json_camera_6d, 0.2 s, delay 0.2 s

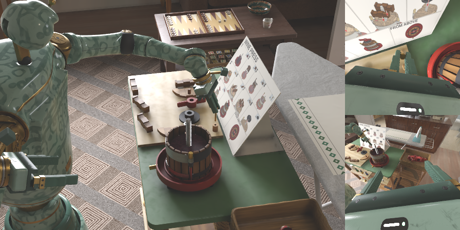R -244 120 1059, 83 4 56, 53 26 -80, 110. L 162 -25 1797, 40 81 43, -36 57 -74, 14. Base. Camera 1172, -3 -80 -60
{"right": {"position": [-0.244, 0.120, 1.059], "rotation": [0.175, -0.965, -0.196, 0.533, 0.260, -0.805], "gripper": 0.110}, "left": {"position": [0.162, -0.025, 1.797], "rotation": [0.842, -0.138, -0.521, -0.364, 0.567, -0.739], "gripper": 0.014}, "base": [0.000, 0.000, 0.000]}

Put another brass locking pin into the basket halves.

{"right": {"position": [-0.245, 0.120, 1.059], "rotation": [0.174, -0.965, -0.196, 0.533, 0.260, -0.805], "gripper": 0.110}, "left": {"position": [0.143, -0.029, 1.774], "rotation": [0.791, -0.071, -0.608, -0.484, 0.535, -0.692], "gripper": 0.000}, "base": [0.000, 0.000, 0.000]}
